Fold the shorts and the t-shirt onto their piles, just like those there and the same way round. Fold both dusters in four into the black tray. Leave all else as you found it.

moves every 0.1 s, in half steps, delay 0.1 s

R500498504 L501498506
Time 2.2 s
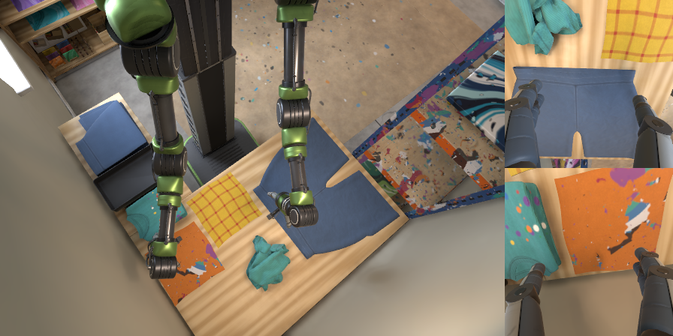C572 R433822263500600500556500417126t500425646i512574647m488574647e448749335 L546810304500600500444500583126t500575645i512426647m488426647e549732374

B503502500
B512508500
B523516500
B535523500
B543529501
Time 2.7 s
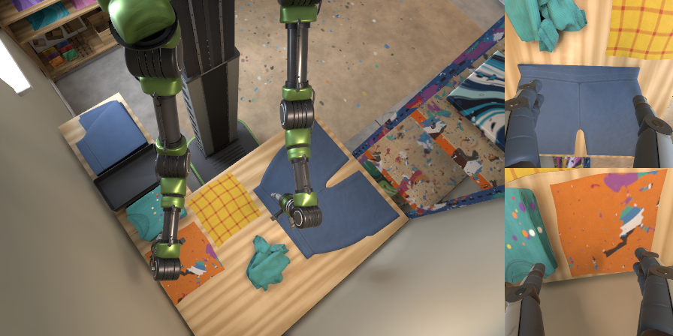C572 R439822261501600500556500417126t500425646i512574647m488574647e453749333 L551809301501600500444500583126t500575645i512426647m488426647e554732372

B548532501
L505504502 B548533501
L495500504 B546532499
B540529498
B531524501
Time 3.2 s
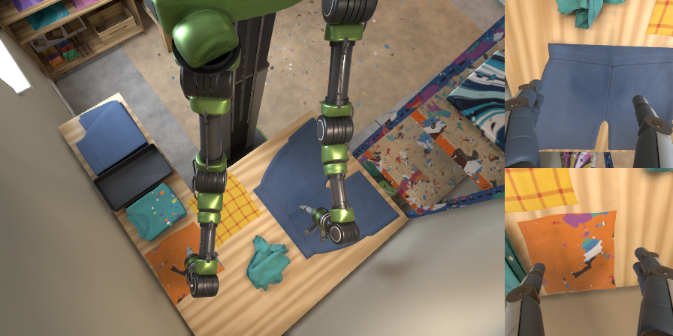C572 R468822249499600500556501417126t500425646i512574647m488574647e478749322 L581810289499600500444499583126t500575645i512426647m488426647e579732361

B519515502
B509506501
hold
hold
hold
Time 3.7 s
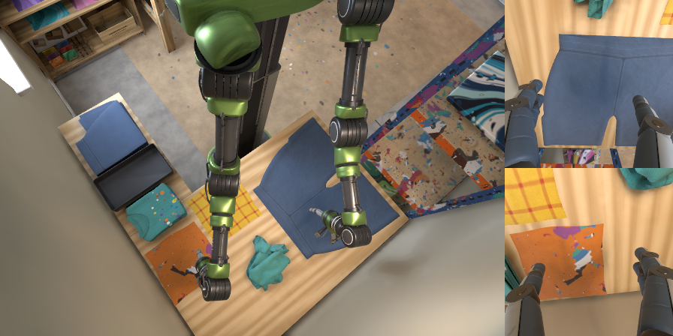C572 R476822247500600500556500417126t500425646i512574647m488574647e489748317 L588810287500600500444500583126t500575645i512426647m488426647e590730356

hold
hold
hold
L503502501
hold
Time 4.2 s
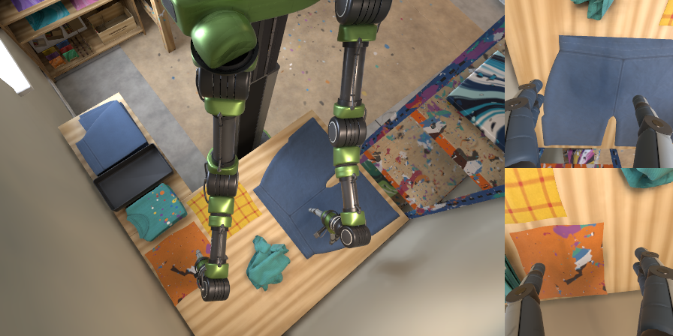C572 R475822247500600500556500417126t500425646i512574647m488574647e489748317 L588810287500600500444500583126t500575645i512426647m488426647e589730356

hold
hold
hold
hold
R511498504500492500500t500508500i500492500m500492500 L506500504500492500500t500491500i500509500m500509500
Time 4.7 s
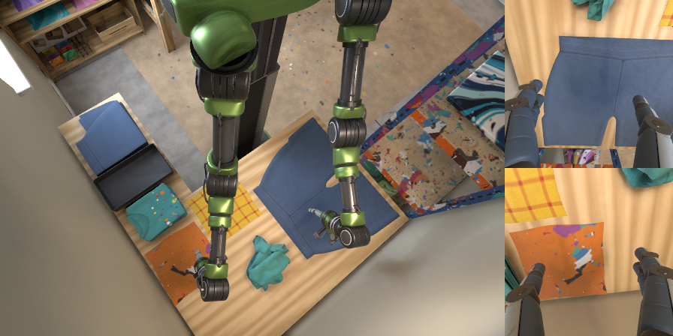C572 R475822247500600500556500417126t500425646i512574647m488574647e489748317 L588810287500600500444500583126t500575645i512426647m488426647e589730355

R520498504500484500500t500512500i500488500m500488500 L512500503500482500500t500488500i500512500m500512500
R534496507500470500500t500511500i500489500m500489500 L520500504500470500500t500489500i500511500m500511500
R543496509500462500500t500510499i500490499m500490499 L526500508500460500500t500489499i500511499m500511499
R551494512500456500500t500511500i500489500m500489500 L531500510500454500500t500489500i500511500m500511500
R553494511500454500500t500511500i500489500m500489500 L533498509500452500500t500489500i500511500m500511500
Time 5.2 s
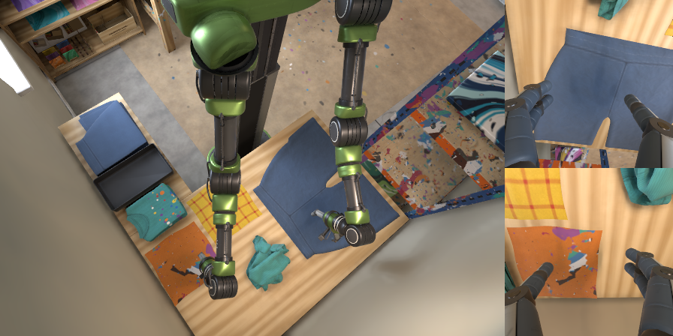C572 R480822247500600501569500428103t500439646i512559647m488559647e491749319 L591810287500600501430500572102t500560646i512441647m488441647e591732357

R554494509498452501500t500512500i500488500m500488500 L534498507498452501500t500488500i500512500m500512500
R552494509500452500500t500511500i500489500m500489500 L534498507498452501500t500488500i500512500m500512500
R552494509500452500500t500511500i500489500m500489500 L535500509498450501500t500489500i500512500m500512500
R553494511500452500500t500511500i500488500m500488500 L535500509500450500500t500488500i500512500m500512500
R555492510498454501500t500512500i500488500m500488500 L535500509500450500500t500488500i500512500m500512500
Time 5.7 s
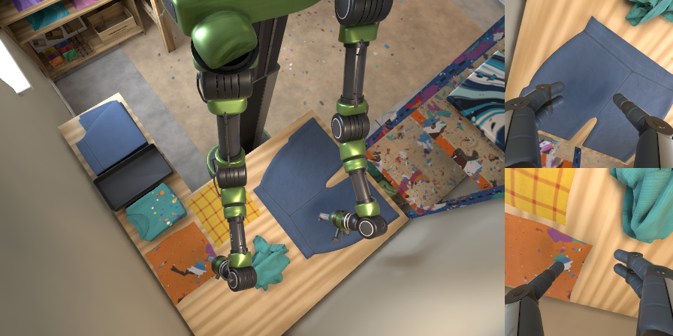C572 R492820249500600501590500456069t500456646i512543647m488543647e496752325 L598809288500600500410500543068t500543646i512458647m488458647e595737363

R555492510500454500500t500512500i500488500m500488500 L536498508500452500500t500488500i500512500m500512500
R555492510500454500500t500503500i500498500m500498500 L537498510500452500500t500496500i500503500m500503500
R555494510499452498500t500512497i500491498m500491498 L539498509500452500500t500488497i500510498m500510498
R554494513499452498500t500503499i500498499m500498499 L539498509500452500500t500496499i500503499m500503499
R553492511499452498500t500512497i500490498m500490498 L539498509499452498500t500488497i500510498m500510498
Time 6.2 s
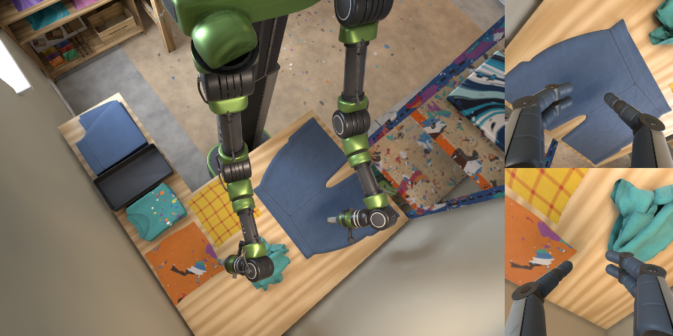C572 R503819250500600500599500489043t500470645i512530646m488530646e499754331 L606809289500600501400500509040t500529645i512471646m488471646e598741369

R553492511500454500500t500499501i500499501m500499501 L539498509497452499500t500502501i500499501m500499501
R553492511500454500500t500506499i500495499m500495499 L539498509497450499500
R555492510498454501500t500496502i500502501m500502501 L540500511500450500500
R555492510498452501500 L541498508500450500500
R555492510500452500500 L541500508500452500500
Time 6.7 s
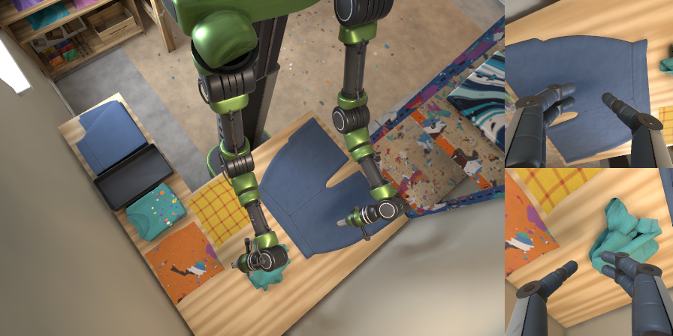C572 R514817252500600500597500523034t500474645i512526646m488526646e501755336 L614808291500600500404500473039t500528645i512472647m488472647e600745376

R555492510500452500500 L541498508500452500500
R555492510499454498500 L542500510500452500500
R554492513499454498500 L542498510499452498500
R556492512499452498500 L546498510497452499500
R559492513500452500500 L546496510497454499500
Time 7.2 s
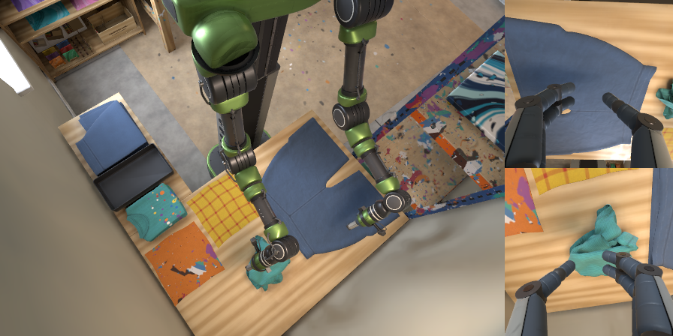C572 R526815254500600500584500554039t500471646i512527646m488527646e502756341 L623808292500600500419500441040t500529645i512472647m488472647e602747381

R560490512500452500500 L549498511500454500500
R562490512500452500500 L551496510500456500500
R560490512499450498500 L551498510500456500500
R560490512499450498500 L553498511499456498500
R561490514499450498500 L553498511499456498500
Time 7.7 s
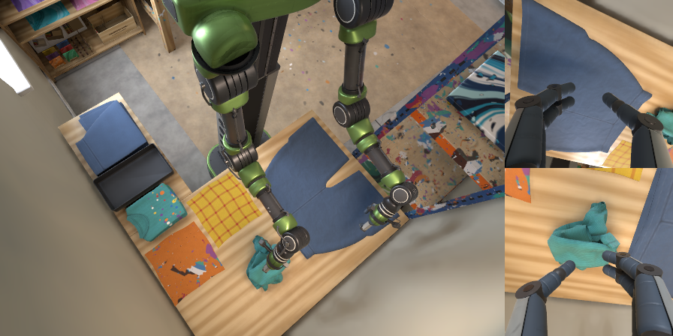C572 R539813256499600500560500580039t500471646i512527646m488528646e503757343 L633807294499600500442500418040t500529645i512472647m488472647e603748385

R561488514500452500500 L554498513499454498500
R561490514500452500500 L554496513500454500500
R563488513500452500500 L556496512500454500500
R563488513500452500500 L558496511500456500500
R563488513499452498500 L558496511499456498500
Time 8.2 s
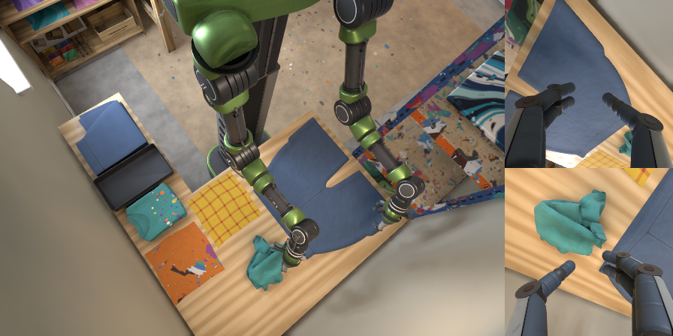C572 R552810259499600500528500596039t500471646i512527646m488528646e504757344 L645806296499600500472500404040t500529645i512472647m488472647e605749387

R562488512499452498500 L558496511499456498500
R562488512499450498500 L559496513499456498500
R563486513500450500500 L560496512500456500500
R561486514502452499500 L563496513500456500500
R563486513502452499500 L563496513500456500500
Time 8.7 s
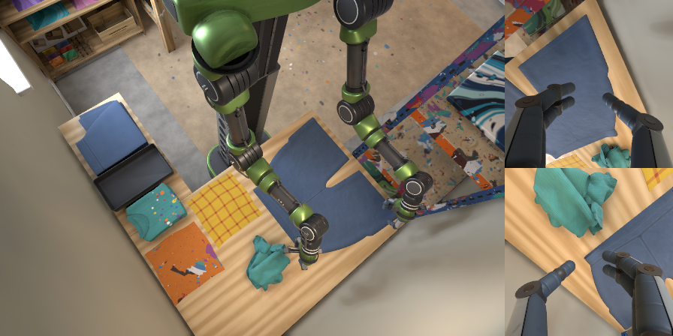C572 R565808261499600500492500600039t500471646i512527646m488528646e506756344 L658805298500600500504500400040t500529645i512472647m488472647e607749387

R563488513501452497500 L563496513501454497500
R563488513499452498500 L563496513501454497500
R561486514499452498500 L560494512499456498500
R550488513500458500500 L551496512500464500500
R540492511500468500500 L542496510500472500500
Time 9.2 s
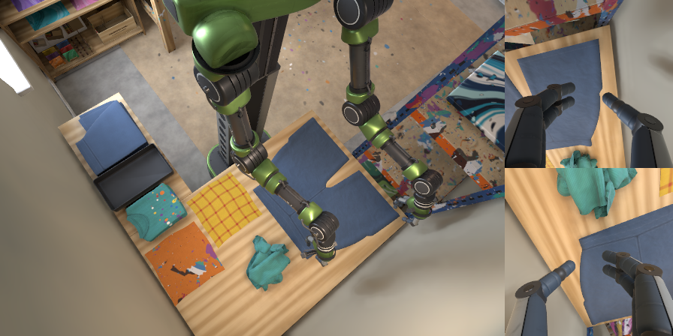C572 R579805264500600500459500591039t500471646i512527646m488528646e510755342 L671804301500600500536500407040t500529645i512472647m488472647e611747386

R523496507500480500500 L525498506500482500500
R511498504
hold
hold
hold
hold
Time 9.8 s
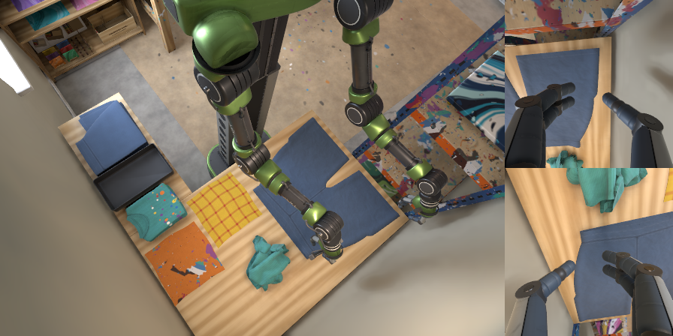C572 R583804265499600500448500585039t500471646i512527646m488528646e512754340 L676804302499600500546500411040t500529645i512472647m488472647e613745385

hold
hold
R496502502 L497502503
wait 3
R499502503 L498500501
hold
hold
R498504501 L498504501
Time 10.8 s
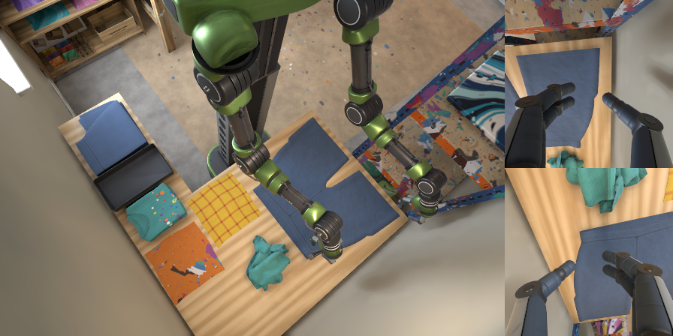C572 R583804265500600500448500586039t500471646i512527646m488528646e512754341 L675804302500600500546500411040t500529645i512472647m488472647e613746385

R498514501e503512497 L498514501e503512497
R498530501e503528497 L498530501e503528497
R498548501e503544497 L498548501e501544497
R498562501e501552497 L498562501e503550497
R498564501e501554497 L498564501e503552497
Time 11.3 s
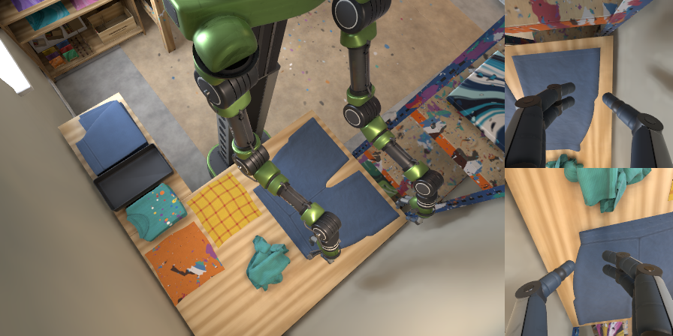C572 R583809265500600500448500586039t500471646i512527646m488528646e512758341 L675809302500600500546500411040t500529645i512472647m488472647e613749385

R498564501e501554497 L499562503e501552497
R499558503e501552497 L499556503e501552497
R499554503e503552497 L497554503e501552497
R499554503e503552497 L498554501e501552497
R498552501e503554497 L498554501e503552497
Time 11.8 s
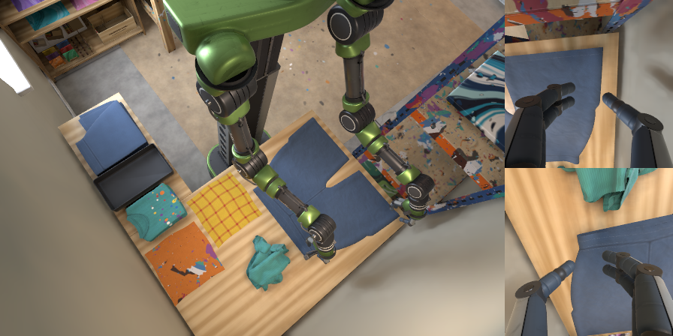C572 R583822265500600500448500586039t500471646i512527646m488528646e512770341 L675822302499600500546500411040t500529645i512472647m488472647e613761385

R498556501e503554497 L498556501e503552497
R498554501e503554497 L498554501e501552497
R498548501e503552497 L498546501e501552497
R498532501e503544497 L498532501e501544497
hold
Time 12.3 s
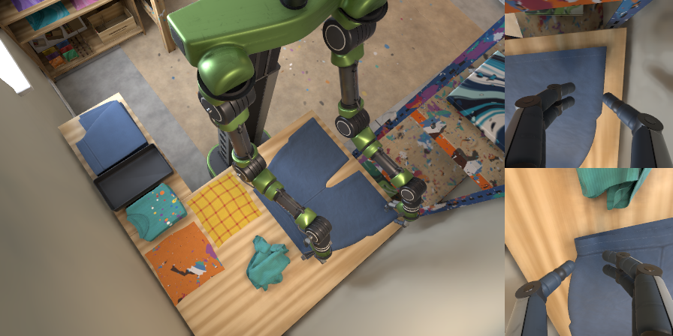C572 R583833265499600500448500586039t500471646i512527646m488528646e512781341 L675833302500600500546500411040t500529645i512472647m488472647e613772385

hold
L499500503
hold
hold
R497528503 L501526506
R497552503 L504552509501498497500
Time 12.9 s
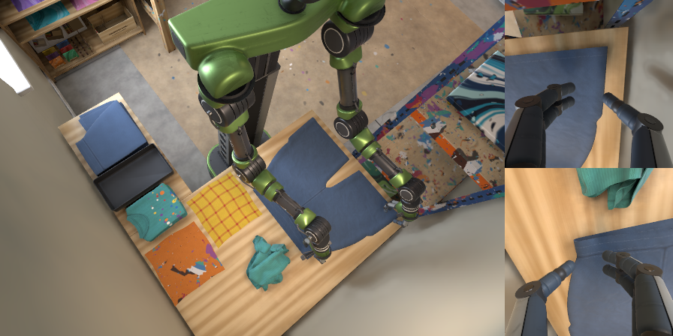C572 R583834265500600500448500586039t500471646i512527646m488528646e512785341 L675834302500600500546500411040t500529645i512472647m488472647e613776385

R496574506502502499500 L506572513
R496572506 L508574512
R497552503 L504552509500498500500
R497528503499500498500 L502528505
R498510501
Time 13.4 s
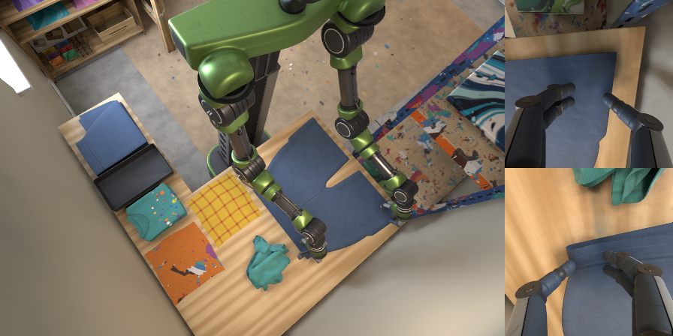C572 R583846265500600501449499586039t500471646i512528646m488528646e512785341 L677846304500600501547500412040t500529645i512472647m488472647e614775385

hold
hold
hold
R498504501 L498504501
R498506501 L498506501
R498508501 L498508501
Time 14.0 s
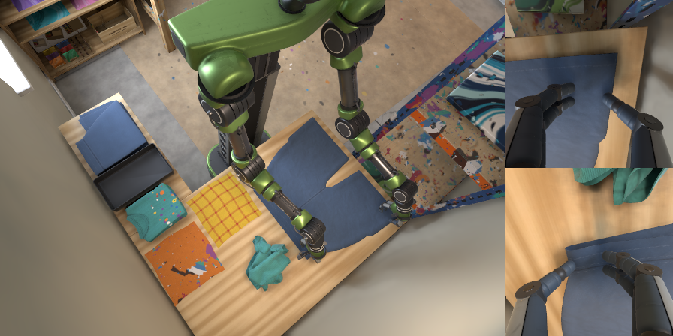C572 R582847265500600500449500586039t500471646i512528646m488528646e512785341 L677847304500600500547500412040t500529645i512472647m488472647e614775385

R498510501 L498510501
R498510501 L499510503
R500510500 L499510503
R501510502 L499508503
R499510503 L498510501
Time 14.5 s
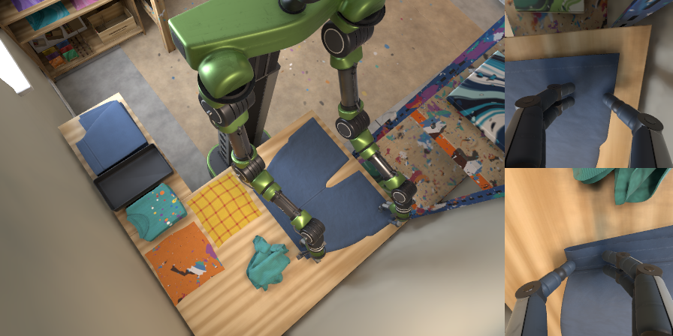C572 R582849265500600500449500586039t500471646i512528646m488528646e512785341 L677849304500600500547500412040t500529645i512472647m488472647e615775385

R499510503 L498510501
R498510501 L498510501
R498500501 L498500501
hold
hold
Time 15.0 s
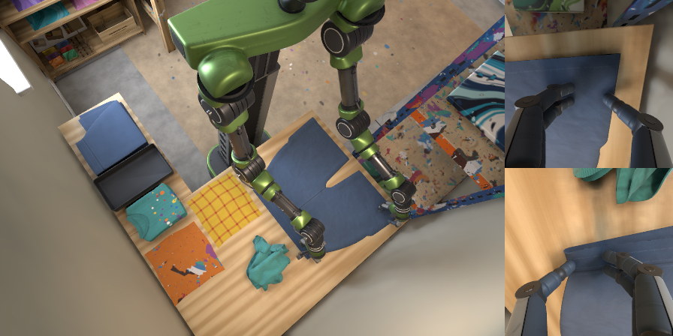C572 R582849265500600500449500586039t500471646i512527646m488527646e512785341 L677850304500600500547500412040t500529645i512472647m488472646e615774384

Ri500501501
Rt500499500 Lm500501500
Li500501500
hold
R498504501i500501500 L498504501
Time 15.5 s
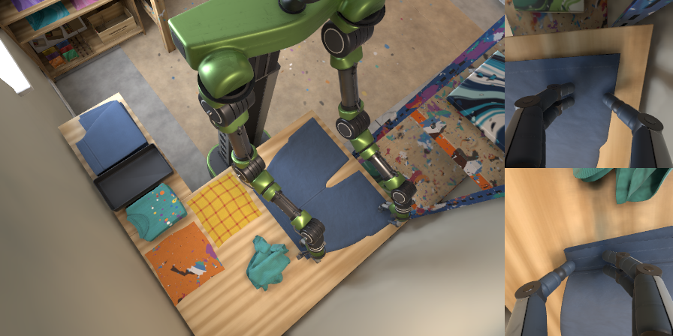C572 R582849265500600500449500586040t500471646i512528647m488528646e512785341 L677849304500600500547500412040t500529645i512472647m488472647e615775384

R498506501 L498506501
R498506501 L498506501
R498506501
Rt500500499 L498506501
R498508501i500502500
Rt500501500 L498508501
hold
Ri500502501m500501501 Lt500501501
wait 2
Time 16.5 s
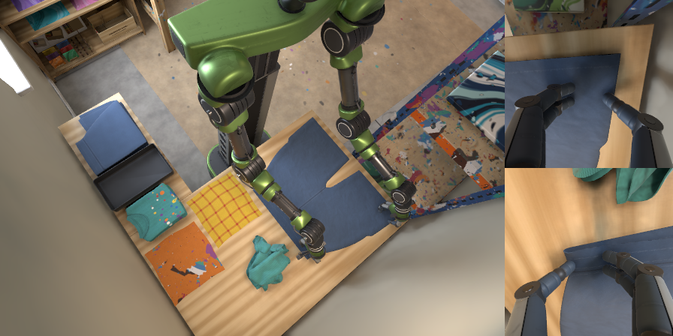C572 R582850265500600500449500586039t500471645i512528646m488528647e512785341 L677850304500600500547500412040t500529646i512472647m488472646e615774384

hold
Rt500505500i500496501m500495500 L497506503t500495500i500505500m500505500
R498506505
R496508506t500505500i500495500m500495500 L496508506t500494500
R495508509t500505500i500495500m500495500 L495508509t500494500i500505500m500505500
R494506507t500505500i500495500m500495500 L493508510t500495500i500505500m500505500
R495506509t500505500i500495500m500495500 L493508510t500494500i500505500m500505500
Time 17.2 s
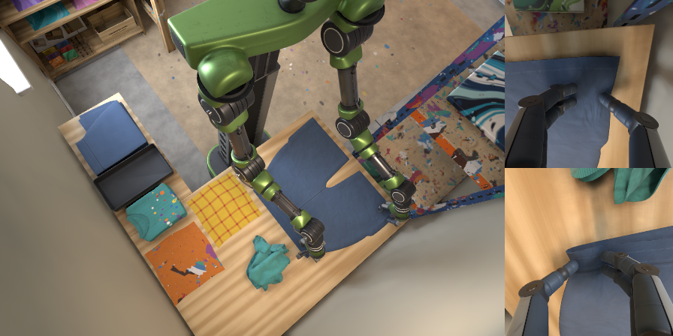C572 R582850266500600501449500586031t500476646i512524646m488524647e512785341 L677850304500600500547500412030t500523646i512476646m488476646e615775385

R494506507t500505500i500495500m500495500 L495508509t500494500i500505500m500505500
R495508509t500505500i500495500m500495500 L495508509t500495500i500505500m500505500
R494508507t500505500i500496500m500495500 L493508510t500494500i500505500m500505500
R495508509t500506500i500496500m500495500 L494508511t500494500i500505500m500505500
R495506509t500506500i500496500m500495500 L494508511i500505500m500505500
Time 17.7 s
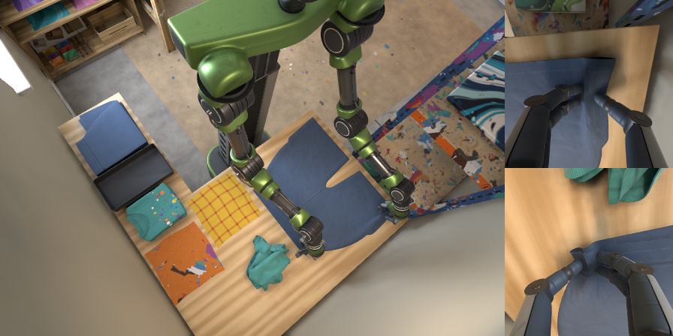C572 R581850267500600500449500586018t500483646i512518646m488518647e511785342 L676850306500600500547500412017t500516646i512482647m488482646e613776386

R493508510t500506500i500496501m500495500 L495508509t500495500i500505500m500505500
R493508510t500506500i500496501m500495500 L495508509t500495500i500505500m500505500
R493508510t500506500i500496501m500495500 L495508509t500494500i500505500m500505500
Rt500506500i500495500m500495500 L493508510t500498500i500505500m500505500
R496508506t500502499i500495500m500495500 L495510509t500499499i500506500m500506500
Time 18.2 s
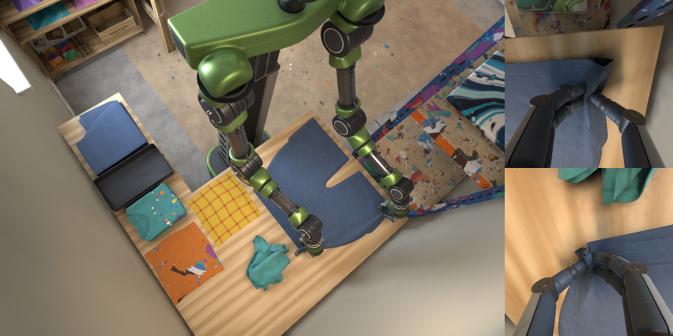C572 R581849269501600500449500586006t500489646i512512647m488512647e509786344 L675849307501600500547500412007t500511646i512487647m488487647e612777388

Ri500494500m500494500 Li500506500m500506500
Ri500493499m500493499 Li500507499m500507499
R497508503i500493499m500493499 Li500507499m500502499
Rt500503499i500499499m500495499 L499508503i500507499
Rt500512495i500492496m500491496 Lt500494497i500504498m500505498
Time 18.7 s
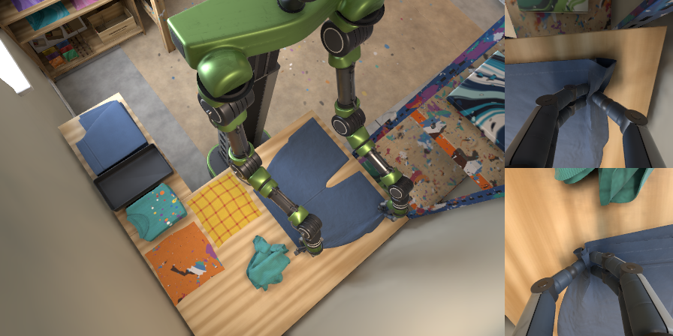C572 R580849269500600500449500586004t500487647i512509648m488508648e509786344 L675849308500600500547500412005t500514647i512492648m488490647e612777388

Rt500522489i500484492m500484492 Lt500484493i500511495m500513495
R498506501t500529483i500478489m500478488 Lt500475487i500518490m500520491
Lt500474485i500520489m500522489
Lm500519490
Li500518490
R498506501
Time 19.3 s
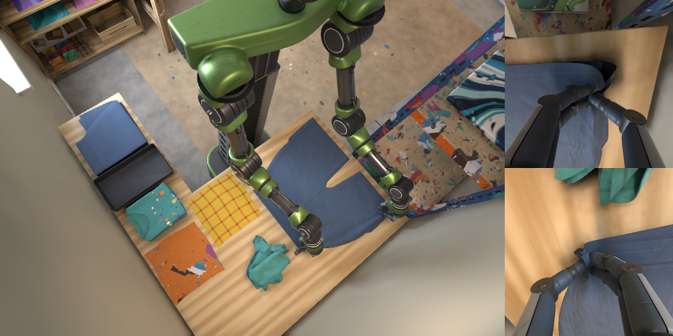C572 R580849269500600500449500586002t500489646i512508647m488508647e509786344 L675850308500600500547500412000t500509644i512496646m488495645e612777388

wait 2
R498500501497500499500 L497496503499500498500
R497494503 L494484507
R494486507495500498500 L489466514497502497500
R491478510494500496500 L483450521494502496500m500517491
R490472511493500494500 L478442530493502494500
R490470511 L475438533494502496500
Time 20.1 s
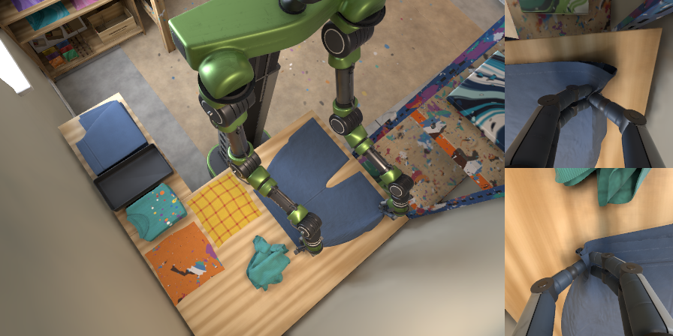C572 R580848270501600498449502586002t500489646i512508647m488508647e507787346 L674845309501600499546498411000t500509644i512496646m488496645e609780392

R490472511496500495500 L473440534496502495500
R491474510494500496500 L473442534496502495500
R491476510494500496500 L473444534496502495500
R490476513494500496500 L470446535494502496500
R490474513493500494500 L468446536494502496500
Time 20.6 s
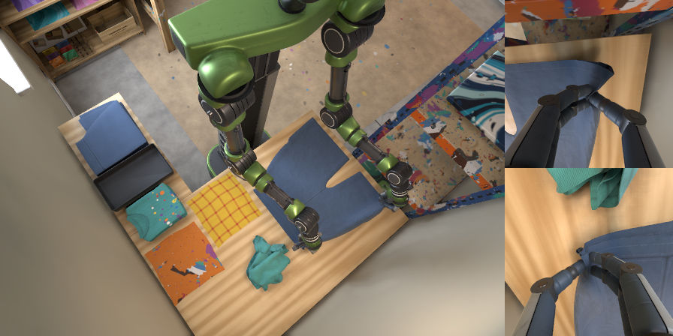C572 R578841272505600494449508586002t500489646i512508646m488508647e503788350 L669832316505600494545492411000t500509644i512496646m488496645e602785401

R489476514493500494500 L464448538493502494500
R488478512493500494500 L465450540493502494500
R490478511494500496500 L463452541496502495500
R490480513494500496500 L463454541496502495500
R490480513494500496500 L463454541497502497500
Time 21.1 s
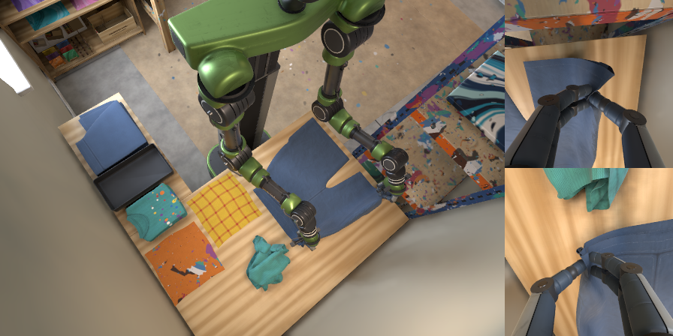C572 R576836274508599489449513585002t500489646i512508646m488507647e499789354 L662821324509599489543486411000t500508644i512496646m488496645e594788410

R489480514494500496500 L463454541494502496500
R489480514496500495500 L462454541
R489480514496500495500 L462456541496502495500
R489482514496500495500 L462456541497502497500
R490484511 L468462536497502497500
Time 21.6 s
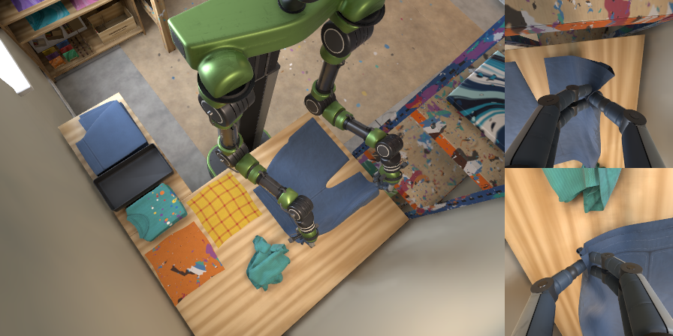C572 R575832277511598486449518584002t500489646i512508646m488507647e495789357 L654811332511598486542482411000t500508644i512496646m488496645e587789418

R493488508497500497500 L474470529
L484482518497500499500
R497498503
hold
hold
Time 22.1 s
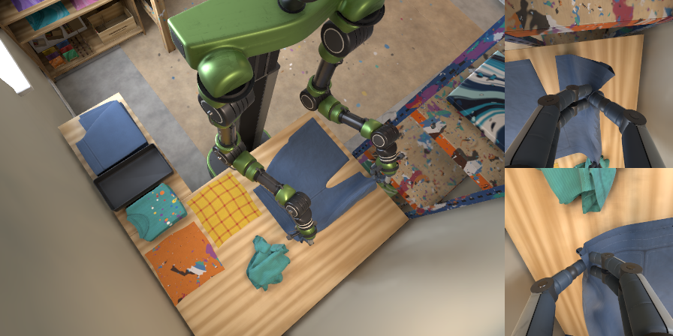C572 R573829278513598484450521584002t500489646i512508646m488507647e493789359 L650805337513598484541480411000t500508644i512496646m488496645e583789422

hold
hold
hold
hold
hold
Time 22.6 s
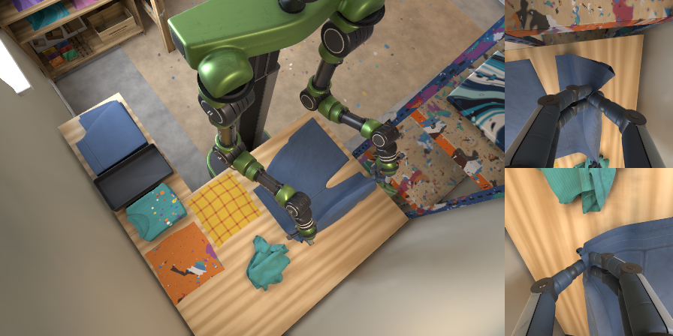C572 R573829278513598484450521584002t500489646i512508646m488507647e493789360 L650805337513598483541480411000t500508644i512496646m488496645e583789422

hold
hold
hold
hold
hold
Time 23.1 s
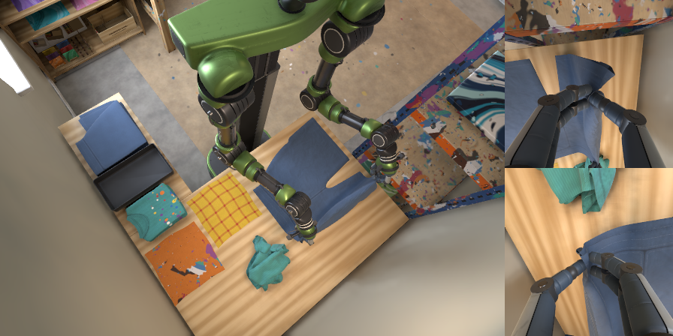C572 R573829278513598484450521584002t500489646i512508646m488507647e493789360 L650805337513598484541480411000t500508644i512496646m488496645e583789422

hold
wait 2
B499500500
B492499500
B480499500
B464498500
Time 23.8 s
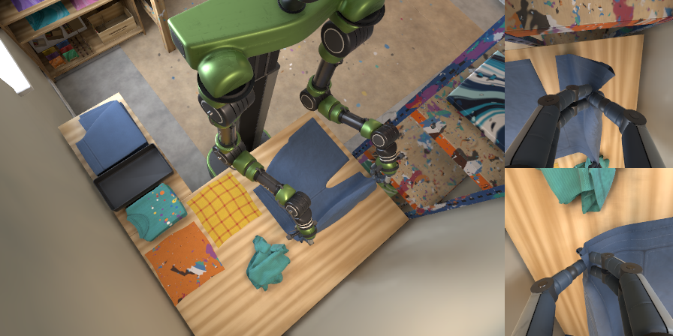C572 R573829279513598484450520584002t500489646i512508646m488507647e493789360 L649806338513598484541480411000t500508644i512496646m488496645e583789423

L491496510 B451497499
B441496499
B437496499
B437496500
B442496500
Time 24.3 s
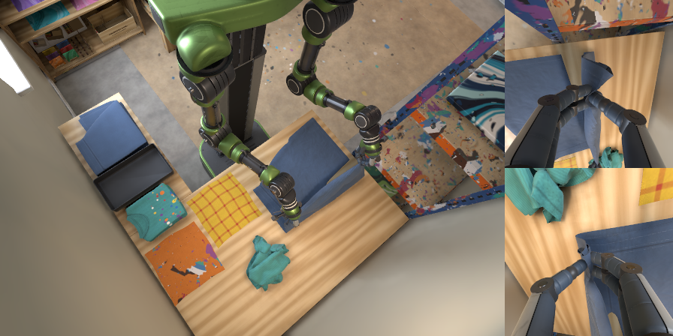C572 R557829299513598483450521584002t500489646i512508646m488507647e477789380 L633805358513598483541479411000t500508644i512496646m488496645e567789443

B450497500
B462498499
B475498500
hold
hold
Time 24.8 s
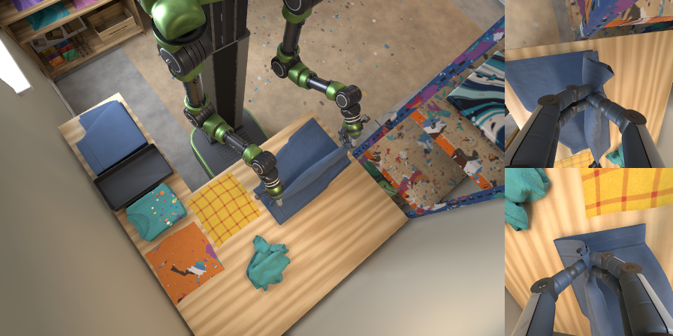C572 R542828318513598483450521584002t500489646i512507646m488507647e463789398 L619805377513598483541479411000t500508644i512496646m488496645e553789461

hold
hold
hold
hold
hold
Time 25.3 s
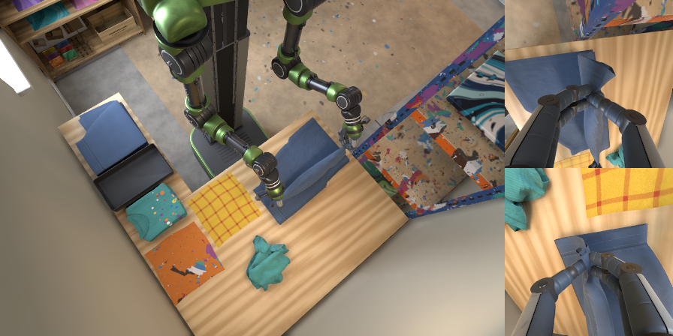C572 R543829317513598484450520584002t500489646i512507646m488507647e463789398 L620806375513598484541480411000t500508644i512496646m488496645e553789461

hold
hold
hold
hold
hold
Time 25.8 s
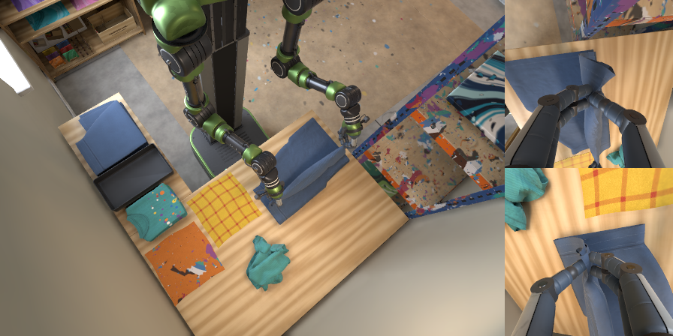C572 R543829317513598484450521584002t500489646i512507646m488507647e463789399 L619805376513598484541480411000t500508644i512496646m488496645e553789461

hold
hold
hold
hold
R499502503497500499500 L493508510497500499500
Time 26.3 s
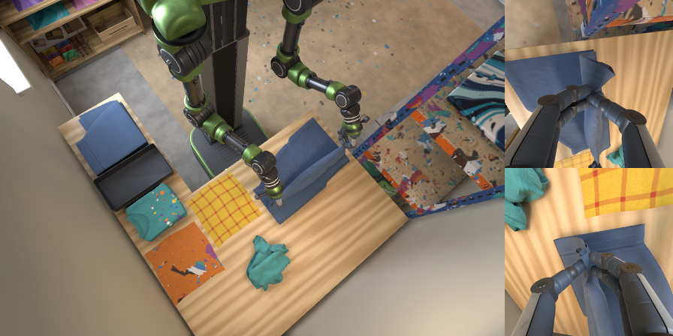C572 R542829317513598484450521584002t500489646i512507646m488507647e463789399 L619805376513598483541480411000t500508644i512496646m488496645e553789461

R496504506497498497500 L487514521497498497500
R493508510494498496500 L479526536494498496500
R490510513493496494500 L473534547493496494500
R489514516491496495500 L469542553491496495500
R489516516490496493500 L469544553491496495500
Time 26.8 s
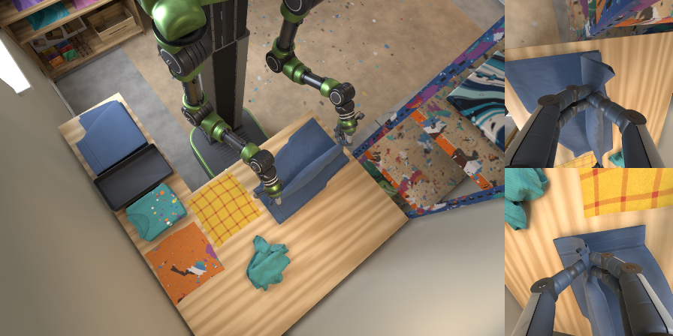C572 R542830319515597481449524583001t500489646i512507646m488507647e460789401 L616810382515597481542476412000t500508644i512496646m488496645e547789468

R491518515490496493500 L468548551490496493500
R490518513490496493500 L469548549490496493500
R492518512490496493500 L469552549490496493500
R490520513490496493500 L470552546490496493500
R491522510491496495500 L469556544491496495500
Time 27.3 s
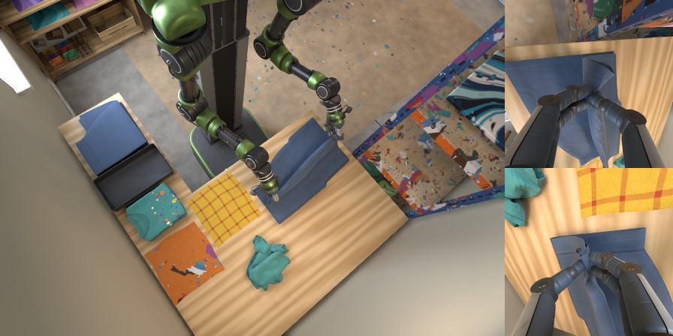C572 R540833321520595475448532579001t500489646i512507646m488507647e455789405 L610819392520595475543468415000t500508644i512496646m488496645e534785482

R490524511491496495500 L470558542491496495500
R491524510491498495500 L470560542494496496500
R491526510492498497500 L471560539493498494500
R493526510492498497500 L472562536493498494500
R493526508492496497500 L476558530494498496500
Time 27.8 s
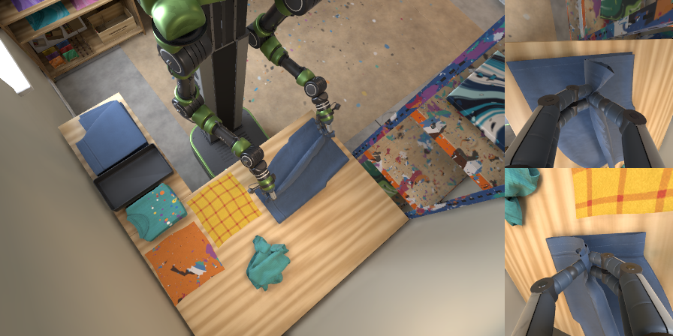C572 R539838323524592470447538576001t500489646i512507646m488507647e451788409 L604831400524592470544462418000t500508644i512496646m488496645e523780492

R494524507494498496500 L483542521495498498500
R494520507496498495500
R497512503
hold
hold
